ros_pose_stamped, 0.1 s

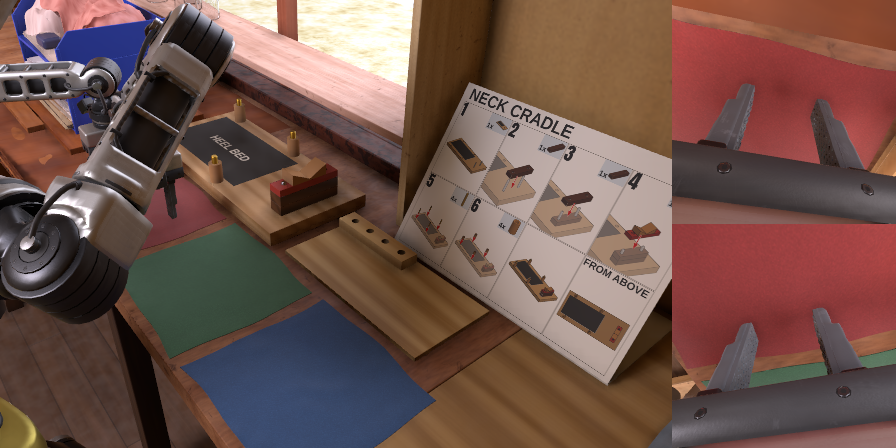R 403 46 920, 0 0 -100, 92 -40 0, 50. L 470 198 920, 0 0 -100, 91 -41 0, 51. Base. Camera -228 -685 1517, 72 41 -56, 50 -87 1
right_pose: {position: {x: 0.4028, y: 0.0460, z: 0.9205}, orientation: {x: -0.837, y: -0.547, z: 0.001, w: 0.001}}
right_gripper: {position: 0.0500}
left_pose: {position: {x: 0.4695, y: 0.1977, z: 0.9201}, orientation: {x: 0.840, y: 0.543, z: 0.001, w: 0.001}}
left_gripper: {position: 0.0512}
base: {forward: 0.0000, left: 0.0000, turn_left: 0.000}

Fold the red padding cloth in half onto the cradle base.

right_pose: {position: {x: 0.4031, y: 0.0473, z: 0.9191}, orientation: {x: -0.838, y: -0.546, z: -0.001, w: 0.001}}
left_pose: {position: {x: 0.4699, y: 0.1972, z: 0.9196}, orientation: {x: 0.838, y: 0.545, z: 0.001, w: 0.001}}
